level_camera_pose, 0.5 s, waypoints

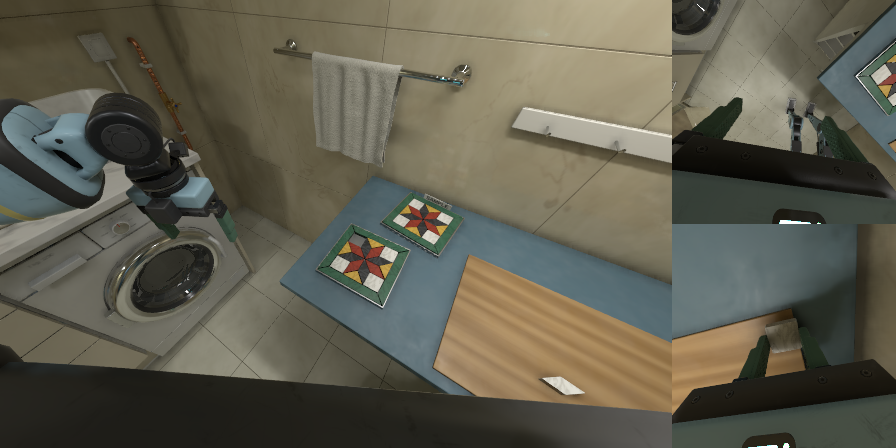R 818 543 65, 1 100 0, 82 -1 -57, 42. L -264 342 278, 0 100 0, 100 0 -6, 110. Base. Camera 1353, 0 75 66, 100 0 0
R704636266501600500582499443042 L434586320500600500600500494110 B500500500

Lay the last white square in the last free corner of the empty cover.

R699627269500600500581500442036 B499500500
